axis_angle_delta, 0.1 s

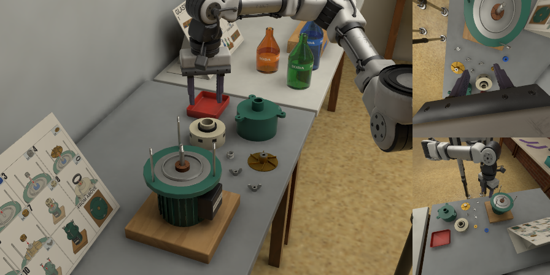R 679 12 289, 1 0 -100, 86 51 1, 54. Base. Camera 296 899 845, 33 -75 -57, -92 -39 -1

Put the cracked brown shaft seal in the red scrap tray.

position: 0.2 5.6 0.0; rotation: 0.99 -0.16 -0.03 0.3
